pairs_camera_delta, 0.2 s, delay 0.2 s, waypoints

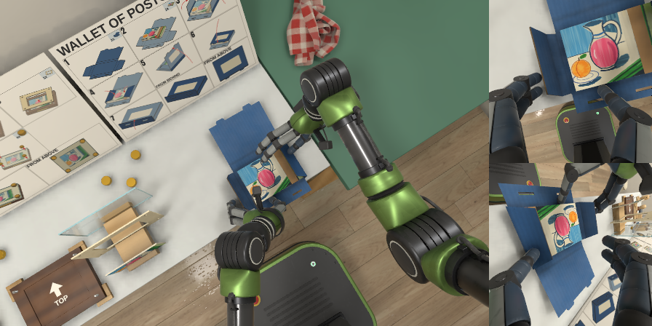R 83 -28 883, -54 60 59, -68 11 -72, 95, tips 0 -57 146, 12 55 147, -12 56 147. L 23 104 917, -17 -23 96, 98 -16 14, 85, tips 0 51 145, 12 -51 147, -12 -51 147. Base. Camera 944, 0 -19 -98

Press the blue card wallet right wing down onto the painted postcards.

R: position x=-11 y=+9 z=+12 rotation rx=-0.2 ry=-0.1 rz=+0.0 grip=-1 thumb thumb_x=+0 thumb_y=+0 thumb_z=+0 index index_x=+0 index_y=+0 index_z=+0 middle middle_x=+0 middle_y=+0 middle_z=+0 | L: position x=-1 y=+2 z=+5 rotation rx=-0.6 ry=-0.8 rz=+1.0 grip=+3 thumb thumb_x=+0 thumb_y=+2 thumb_z=+0 index index_x=+0 index_y=+0 index_z=+0 middle middle_x=+0 middle_y=+0 middle_z=-1 | base forward=+0 left=+0 turn_left=+0.0
